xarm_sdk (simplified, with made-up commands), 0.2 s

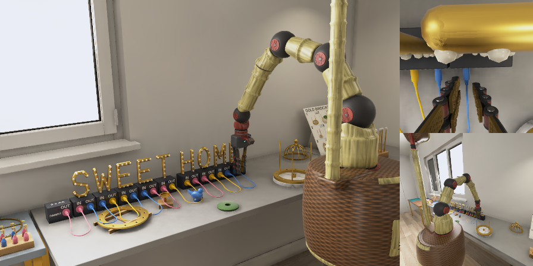R 650 43 54, 6 0 -100, 1 -100 0, 22. Base. Camera -818 1194 671, 83 -52 -22, -54 -84 -3
arm.set_servo_cartesian([650.3, 43.1, 54.0, -180.0, -3.2, 0.5])
arm.set_gripper_position(144)
base.move(0.0, 0.0, 0.0)

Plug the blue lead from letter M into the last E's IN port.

arm.set_servo_cartesian([639.1, 43.4, 91.3, -180.0, -3.2, 0.5])
arm.set_gripper_position(389)
base.move(0.1, 0.0, 0.0)
